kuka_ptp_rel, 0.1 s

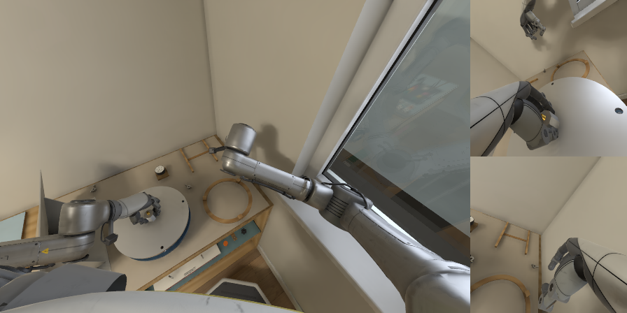R joints 47 13 -60 104 16 -91 63, 593 93 1083, 0 0 -100, 97 26 0, 17, tips 16 28 122, 18 74 123, 7 47 80, -11 43 71. L joints -19 85 -41 134 -2 -28 60, 342 362 992, 1 1 -100, -88 47 -1, 25, tips 15 -29 134, 25 -69 135, 5 -71 135, -12 -47 60. Torso joints 933. Base. Camera 133 16 1629, 65 9 -76, 14 -99 0

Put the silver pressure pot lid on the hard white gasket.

R: GRIP(16.3)
L: PTP_REL {A1 0.12, A2 -0.02, A3 -0.06, A4 -0.11, A5 0.10, A6 0.06, A7 -0.06}
L: GRIP(10.3)
